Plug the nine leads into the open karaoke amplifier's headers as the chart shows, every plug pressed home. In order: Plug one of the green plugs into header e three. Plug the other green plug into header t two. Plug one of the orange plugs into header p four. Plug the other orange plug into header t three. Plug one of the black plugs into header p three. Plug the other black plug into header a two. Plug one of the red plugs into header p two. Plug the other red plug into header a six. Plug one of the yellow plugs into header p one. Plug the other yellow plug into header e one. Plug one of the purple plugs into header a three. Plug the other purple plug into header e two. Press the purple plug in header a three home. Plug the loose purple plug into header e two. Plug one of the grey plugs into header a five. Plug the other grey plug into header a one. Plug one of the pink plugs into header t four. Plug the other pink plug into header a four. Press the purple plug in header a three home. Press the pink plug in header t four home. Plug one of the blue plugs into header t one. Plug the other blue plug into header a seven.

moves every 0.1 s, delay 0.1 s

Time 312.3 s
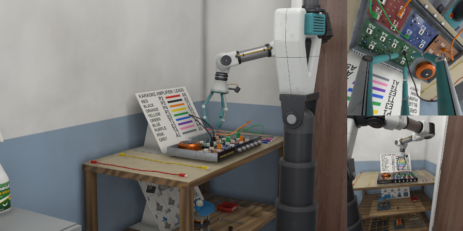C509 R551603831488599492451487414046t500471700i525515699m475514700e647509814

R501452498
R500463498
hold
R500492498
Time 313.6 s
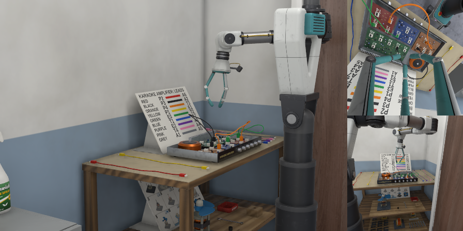C509 R553580820490599492438487422031t500479700i519511699m481511700e652501814

R496498425498528494500t500501500i500499500m501499500e486499503
R491503425498527494500t500503500i497498499m504497499
R487506426499527494500t500498501i502501501m497502501
R483508427499526494500i501501501
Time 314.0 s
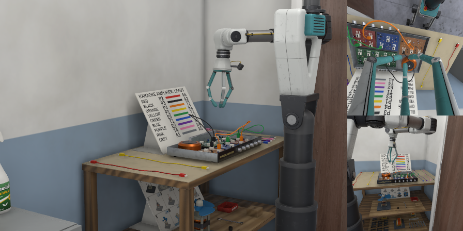C509 R553578797494600493417491445021t500483699i515509698m486508699e648501815

R481510428499526494500m497502501
R479512429499526495500
R477514430499526495500
R475516430500525495500
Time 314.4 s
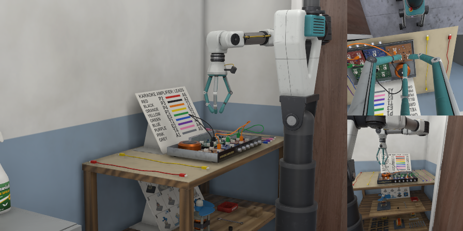C509 R547582774498600494404497471025t500481699i516509699m484509699e631504816

R473518432500524495500
R472520433501524496500e434516482
R472523434501523496500
R470524436501523497500
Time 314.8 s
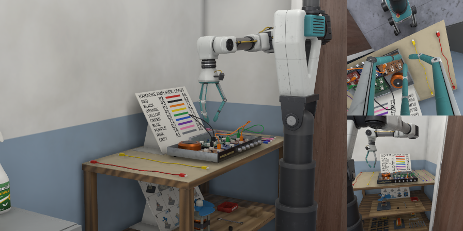C509 R538588753503600494400503499025t500481699i516509699m484509699e608509812

R469528438501522496500
R467530440501521497500
R466532442501520497500
R465534443501520497500
